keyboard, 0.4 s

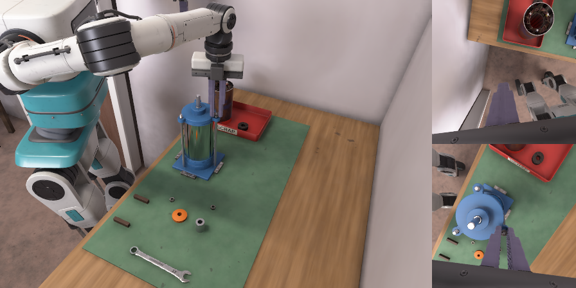R 14 508 732, 0 100 0, 100 0 -7, 12. L -104 435 1140, 0 100 0, -9 0 -100, 0. Base. Camera 737, 2 65 76, 100 -2 0

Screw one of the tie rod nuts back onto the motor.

R> e48 x12
